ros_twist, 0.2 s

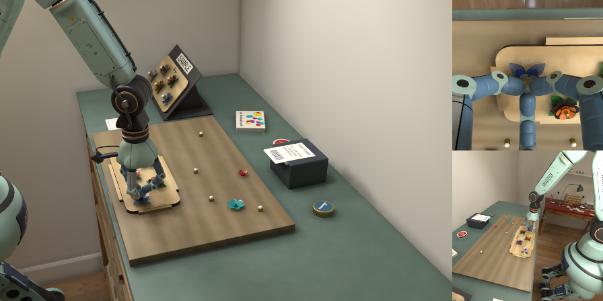R 339 -151 53, 0 1 -100, 51 86 1, 6, tips 0 -12 132, 9 5 132, -9 5 132. Base. Camera 172 -1209 761, 30 82 -49, 94 -33 1

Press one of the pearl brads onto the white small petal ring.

twist: {linear: {x: 0.001, y: 0.000, z: -0.020}, angular: {x: 0.00, y: 0.00, z: 0.00}}
gripper: {position: 0.000}
thumb: {thumb_x: 0.000, thumb_y: 0.010, thumb_z: -0.007}
index: {index_x: -0.010, index_y: -0.010, index_z: -0.011}
middle: {middle_x: 0.010, middle_y: -0.010, middle_z: -0.011}
cmd_vel: {linear: {x: 0.000, y: 0.000}, angular: {z: 0.00}}
